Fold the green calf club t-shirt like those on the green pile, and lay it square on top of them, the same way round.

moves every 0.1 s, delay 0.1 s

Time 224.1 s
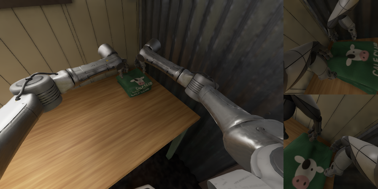C545 R498618435499600504448496585076t511505634i525597636m507598636r488598632e564582340 L470618419507600502479503402056t513486634i525413635m507413635r488412631e420565313 E486545

R497508509t500497500i500502500m500503500r500503500 L501510508500500501500
R498507506500499500500t499495500i500505500m500505500r500505500 L501507505500500501500
R499504503500499500500 L501504503501500501500
R499502500 L500501500
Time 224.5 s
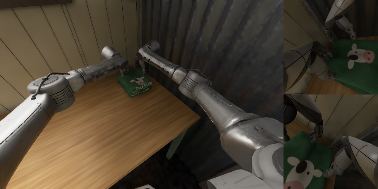C545 R497622439499600502446498584086t510500634i525602636m507602636r488603632e557579341 L471622424505600502479503402058t513486634i525412635m507412635r488411631e429566315 E486545

hold
R499498498
hold
hold
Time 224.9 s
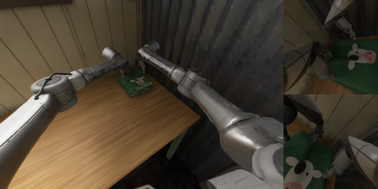C545 R497623440499600502446498584091t510497634i525605636m507605636r488605632e556579342 L471623424504600503479504402058t513486634i525412635m507412635r488411631e431566315 E486545

hold
hold
L499498496
hold
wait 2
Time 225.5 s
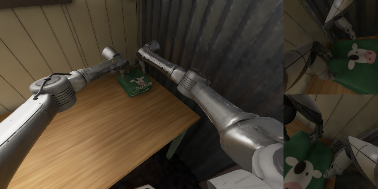C545 R497623440499600502446498584091t510497634i525605636m507605636r488605632e556579342 L471623424504600503479504402058t513486634i525412635m507412635r488411631e430566315 E486545

R500500498 L500500497
R500502498 L500502497
R499504498 L499504497
R499505498 L499505497
R500505498 L499505497
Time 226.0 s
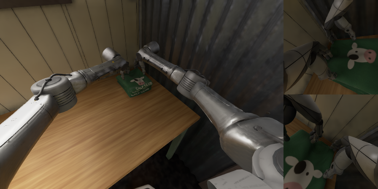C545 R497625440499600502446498584091t510497634i525605636m507605636r488605632e555579341 L471625424504600503479504402058t513486634i525412635m507412635r488411631e430567315 E486545

R500505498 L499505497
R500505498 L499505497
R499505498 L500505497
R499504497 L500505497
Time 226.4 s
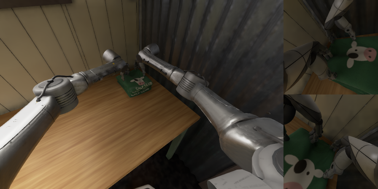C545 R497627440499600502446498584091t510497634i525605636m507605636r488605632e555580341 L471627424505600503479504402058t513486634i525412635m507412635r488411631e431568315 E486545

R499504497t500503500i499498500m500499499r500498500 L500504497
R500505498t500509501i499494501m500498500r500495500 L499504497
R500505498t500513501i499492501m500496500r500495500 L499504497
R499504498t500508500r500495500 L499505497
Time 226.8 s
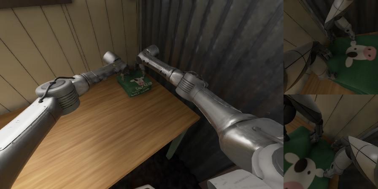C545 R497630440499600502446498584083t511503635i524601636m507603635r488602632e554581341 L471629424505600503479504402058t513486634i525412635m507412635r488411631e432570315 E486545

R499504498t499502500i500498500 L499505497
R500505498t499498499m500498500r500496500 L499505497
R500505498t499497499r500496500 L499505497
R500506498t499496499i501501499m500499500 L500506497
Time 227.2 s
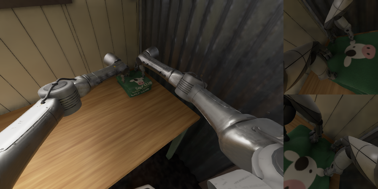C545 R497632440499600502446498584075t511507635i524598636m507600635r488597632e554582341 L471632424504600503479504402058t513486634i525412635m507412635r488411631e433571315 E486545

R500508498t499497500i501500499m500499500r500498500 L500507497
R500499498m500498500r500498500 L499499498t500501500m499499500
Rt500498500i500499500r500498500
Rm500498500
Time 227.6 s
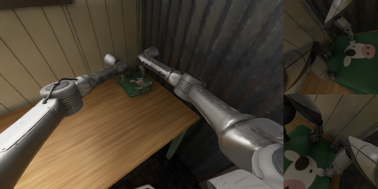C545 R497631441499600502446498584077t511505635i525598635m507599635r489594632e552582341 L471631425504600502479503402058t513486634i525412635m506412635r488411631e434571315 E486545

L500500497
hold
hold
R501496498 L500496497t500502500i500498500m500498500r500498500
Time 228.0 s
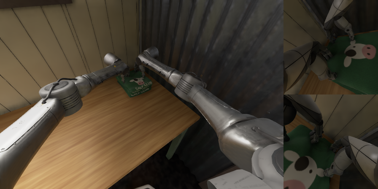C545 R497632440499600502446498584076t511505634i525597635m507598635r489593632e553582341 L471632425504600503479503402059t512487634i525412635m506412635r488411631e434571315 E486545

R501492497t499498500i500502500m500501500r500503500 L500492497
R500486497t499494500i500506500m500505500r500509500 L499486497
R500481498t499492499i500508500m500508500r500513500 L499481497t500502500
R499476498i500507500m500507500 L499476497t500501500
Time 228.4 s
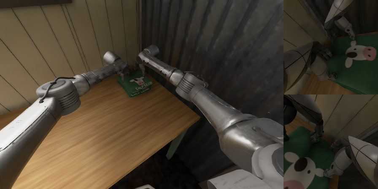C545 R497628440499600502446498584084t510501634i525601636m507601635r488599632e554581341 L471628424505600503479504402062t512488634i525410635m506410635r488410631e432570315 E486545

R499475497 L500475496t500499500
R500477498i500501500 L500477497t500499500
R500481498t500499500 L499481497
R499488498 L499488498
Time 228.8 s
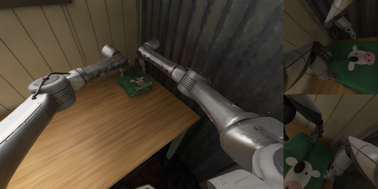C545 R497619440499600502446498584093t510497633i525606636m507606635r488606632e556578342 L471619424504600503479504402062t512488634i525410635m506410635r488410631e429566315 E486545

hold
R500498498
L500499497
Rr500501500
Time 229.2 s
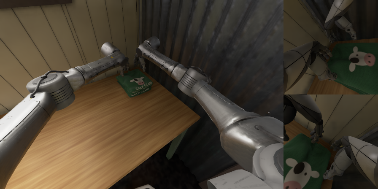C545 R497617440499600502446498584094t510496633i525606636m507606635r488606632e556577342 L471617424504600503479504402062t512488634i525410635m506410635r488410631e429564315 E486545

R500496497 L500499496
R500494496t500499500i500501500m500501500r500502500 L500499496500499500500
R501490496501500500500 L500499496500498500500
R502487495501500501500m500501500 L501499495500497500500
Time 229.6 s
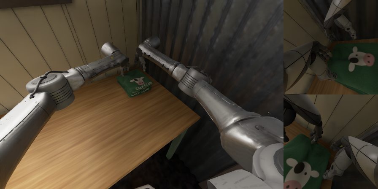C545 R497615439499600502446498584096t510495633i525607635m507607635r488608632e557577342 L471617424504600503480504402062t512488634i525410635m506410635r488410631e428564315 E486545

R504484493502500501500t500499500i500501500m500501500 L502500494500496500500
R504482492502500501500m500501500 L503501494500495500500
R505479490502500501500t500498500i500502500m500502500r500502500 L503501494500494500500
R506478489502500502500t500499500i500501500r500501500 L504502493500494500500
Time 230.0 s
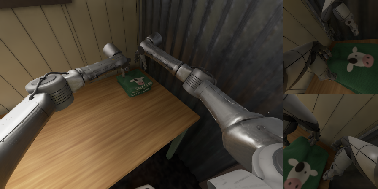C545 R498610438497600505446495584098t509494633i525608635m507608635r488608632e562577342 L472618423504600503486503401062t512488634i525410635m506410635r488410631e428565315 E486545

R506478487503500502500t500498500i500502500m500503500r500503500 L504503492500493500500
R507478487503500502500i500501500m500501500r500501500 L504504492500493500500e504502500
R507479485502500502500t500498500i500501500m500502500r500502500 L504504493500493500500
R508480484502500502500 L504504493500493501500
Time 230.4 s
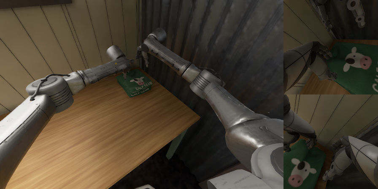C545 R501601433495599509446489584102t509492633i525611635m507610635r488611632e570578341 L474620420504600503496503400062t512488634i525410635m506410635r488410631e427567315 E486545

R507483484503501502500t500499500i500501500m500502500r500502499 L505506493500493501500
R506485485 L504506494500493501500
R505488486502500501500e512499498 L503505495500494501500
R504490488501500501500 L503504496500496501500
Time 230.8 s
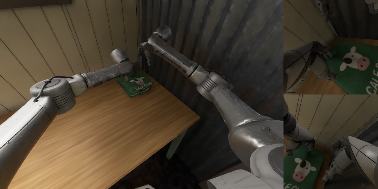C545 R504595428492599513447485584104t509490633i525611635m507612635r488612631e577579339 L476623419502600503506503400062t512488634i525410635m506410635r488410631e428568315 E486545

R503493491501500501500 L502503496500497500500
R502494493 L501501497500498500500
L500500498
R500498497500500500500i500502499
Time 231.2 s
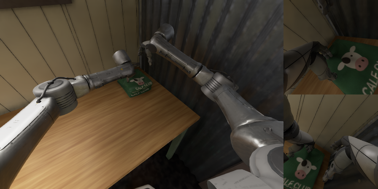C545 R506592425491599514448483584104t509490633i525610636m507612635r488613631e582579338 L477624418502600503510503401062t512488634i525410635m506410635r488410631e430569315 E486545

hold
hold
L499499498
L499501498
L499503498
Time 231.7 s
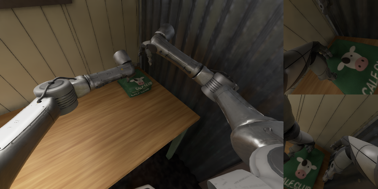C545 R506592424491599514448483584103t509490633i525608636m507612635r488613631e582579338 L477624418501600503510503401062t512488634i525410635m506410635r488410631e430570315 E486545

L500505498
L500505498
L499505497
L499505497
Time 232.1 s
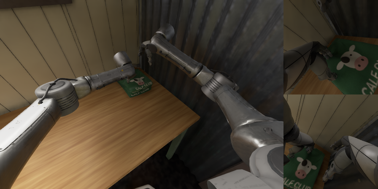C545 R506592424491599514448483584103t509490633i525608636m507612635r488613631e582579338 L477626418501600503510503401062t512488634i525410635m506410635r488410631e431571314 E486545

L499505498
L499505498
L499505498
L499505498
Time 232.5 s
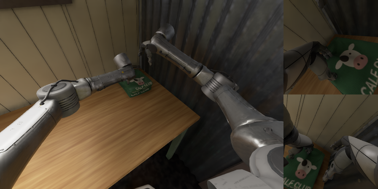C545 R506592424491599514448483584103t509490633i525608636m507612635r488613631e582579338 L477629418501600503510503401062t512488634i525410635m506410635r488410631e431572314 E486545

L499505499
L499505499
L499505498
L499505498m501500500
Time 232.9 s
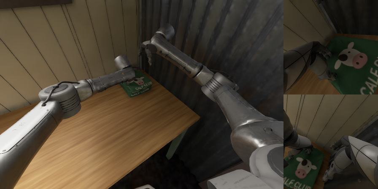C545 R506592424491599514448483584103t509490633i525608636m507612635r488613631e582579338 L477631418501600503510503401062t512488634i525410635m506410635r488410631e432573314 E486545

L499507498
L499499498
hold
hold
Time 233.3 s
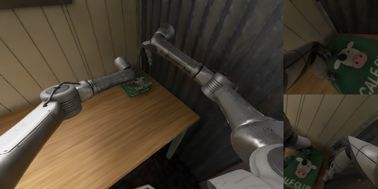C545 R506592425491599514448483584103t509490633i525608636m507612635r488613631e582580338 L477631418501600503510503401062t512488634i525410635m507410635r488410631e432574314 E486545

hold
hold
Lm500499501
Lt500501501i500499501m499498501r500499500
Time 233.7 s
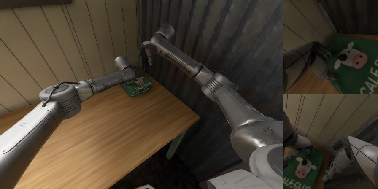C545 R506592425491599514448483584103t509490633i525608636m507612635r488613631e582579338 L477631418501600503510503401062t512488634i525410635m507410635r488410631e432574314 E486545

L500497498t500502500i500498500m499497500r500498500
L500492498t500502500
L499486498m500497500
L499481498t500502500
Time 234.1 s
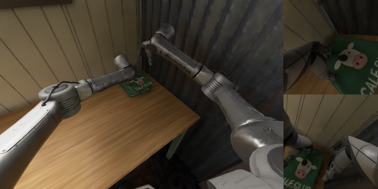C545 R506592424491599514448483584103t509490633i525608636m507612635r488613631e582579338 L477629418501600503510503401066t512490634i525408635m506407635r488408631e431573314 E486545

L499477498t500501500m501500500
L499476498t500499500m500501500
L499484498t500499500
L499493498m500501500
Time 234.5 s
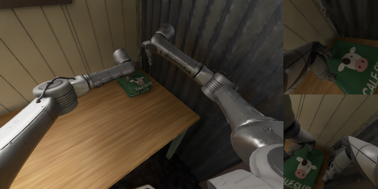C545 R506592424491599514448483584103t509490633i525608636m507612635r488613631e582579338 L477621418501600504510503401066t512490634i525408635m506407635r488408631e430569315 E486545

L500498498
hold
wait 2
L498496496t500501500i500499500m500499500r500498500
L496492493501501499500t500502500
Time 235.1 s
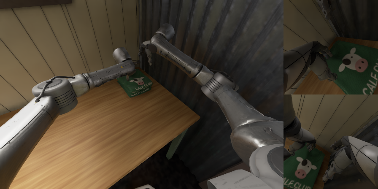C545 R506592424491599514448483584103t509490633i525608636m507612635r488613631e582579338 L477620418501600503510503401066t512490634i525408635m507408635r488408631e430569315 E486545

L494488490501502499500t499503500i500497500m500497500r500497500
L492486487501503499500t500501500i500499500m500499500r500499500
L490483485501503499500t499504500i500496500m500496500r500496500e476493496
L489481482501504498500t500502500i500499500m500499500r500499500
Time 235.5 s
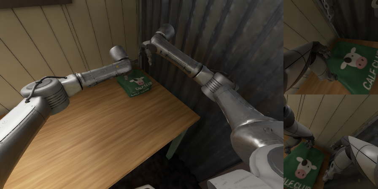C545 R506592424491599514448483584103t509490633i525608636m507612635r488613631e582579338 L475616414503600505507505400070t512492634i525406635m507406635r488405631e423568314 E486545

L488480477500505498500t499505500i500496500m500496500r500496500
L486481473500505498500t500501500i500499500m500499500r500499500
L485482472500504498500t499504500i500495500m500495500r500496500
L484483471500504498500t500501500i500498500m500498500r500498500
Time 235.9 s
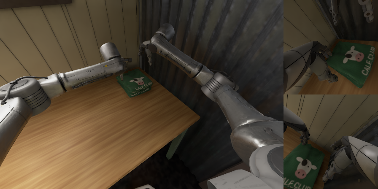C545 R506592424491599514448483584103t509490633i525608636m507612635r488613631e582579338 L470608405505600507501507400077t511496634i525403635m507403635r488402631e409566310 E486545

L485484470500505498500t499505500i500495500m500495500r500495500
L484485468500505498500t500502500i499498500m500498500r500498500
L484485467500504498500t499505500i499495500m500495500r500495500
L484486467500504499500t500502500i500498500m500498500r500498500
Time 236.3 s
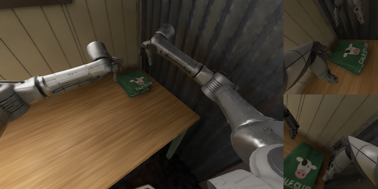C545 R506592425491599514448483584103t509490633i525608636m507612635r488613631e582579338 L464602393508599508495508400086t510500634i525398635m507398635r488398631e395565304 E486545

L485488466500504499500t499505500i500495500m500495500r500495500e472494482
L485489465500503499500t500502500i500498500m500498500r501498500
L485490464500503499500t499505500i500495500m500495500r501495500
L485491464500503499500t500502500i500498500m500497500r500497500
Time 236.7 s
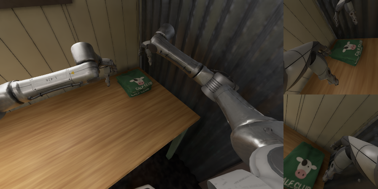C545 R506592425491599514448483584103t509490633i525608636m507612635r488613631e582579338 L458597380510599509491510401095t510505634i525393635m507394635r489393631e382563296 E486545

L486494466t499504499i500496500m500495500r500495500
L487496470499502499500t500501500i500499500m500498500r500498500
L490497474499502499500t500503500i500498500m500497500r500497500
L492498478
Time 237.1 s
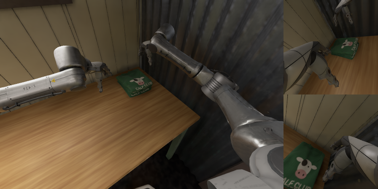C545 R506592425491599514448483584103t509490633i525608636m507612635r488613631e582579338 L453595367511599509487511401103t509509633i525390636m507389636r489388631e373563287 E486545

L494499483500501500500
L495500488
L498499493
L499499497
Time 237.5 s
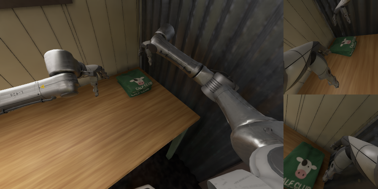C545 R506592425491599514448483584103t509490633i525608636m507612635r488613631e582579338 L451595361512599510486511402104t509510633i525390636m507388636r489387631e368563281 E486545

hold
hold
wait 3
L501499500
hold
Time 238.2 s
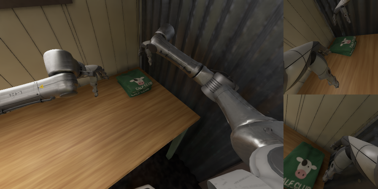C545 R506592425491599514448483584103t509490633i525608636m507612635r488613631e582579338 L450595361512599509486511402104t509510633i525390636m507388636r489387631e368563281 E486545

hold
hold
hold
hold
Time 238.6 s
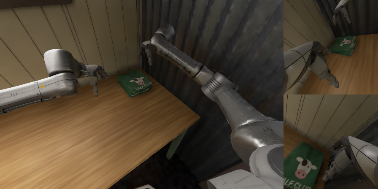C545 R506592425491599514448483584103t509490633i525608636m507612635r488613631e582579338 L451595361512599509486511402104t509510633i525390636m507388636r489387631e368563281 E486545

hold
hold
hold
hold
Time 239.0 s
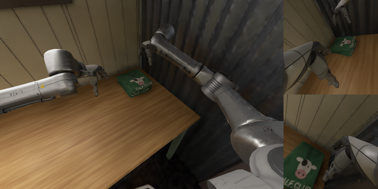C545 R506592425491599514448483584103t509490633i525608636m507612635r488613631e582579338 L451595361512599509486511402104t509510633i525390636m507388636r489387631e368563281 E486545

done
